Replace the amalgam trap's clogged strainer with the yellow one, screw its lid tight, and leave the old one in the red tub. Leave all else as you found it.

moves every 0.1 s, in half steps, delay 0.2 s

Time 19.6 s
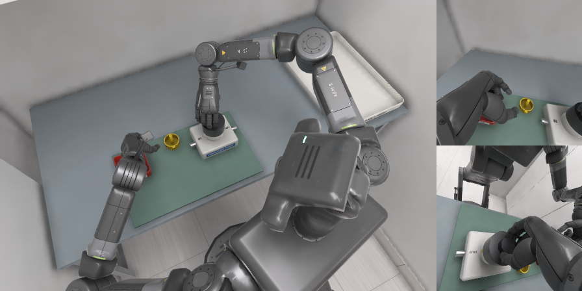C561 R495703388500600500500500400030t515524624i522570626m504570625r488564622l472567610e563636396 L446696360540577551579500438019t515477624i516430625m506457575r490460566l478461560e425692250

R502498496500396500500
R502498496502380499500
R502498496502374499500
R502498496502372499500e451486467
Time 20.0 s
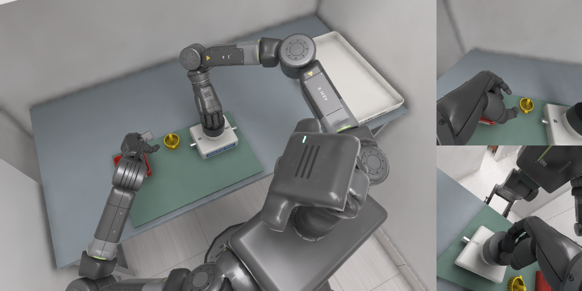C561 R495703388499600500561500421030t515524624i522570626m504569626r488562622l473565610e550638392 L446696360540577551579500438019t515477624i516430625m506457575r490460566l478461560e425692250

R503498498500374500500
R505498497500374500500e484470482
R505498497500374500500
R503498498502372499500
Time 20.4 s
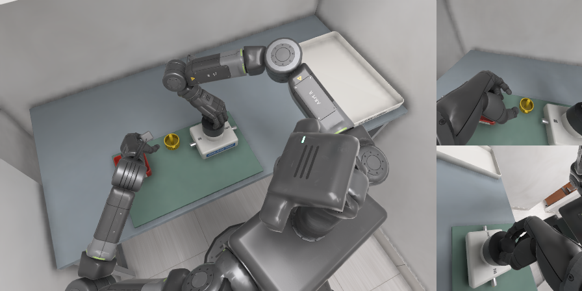C561 R495703388499600500600501496030t516524624i522570626m504569626r488562622l473565610e543634387 L446696359540577551579500438019t515477624i516430625m506457575r490460566l478461560e425692250

R504498500502372499500e534460505
R504498500500372500500
R504498500500372500500
R504498500500372500500
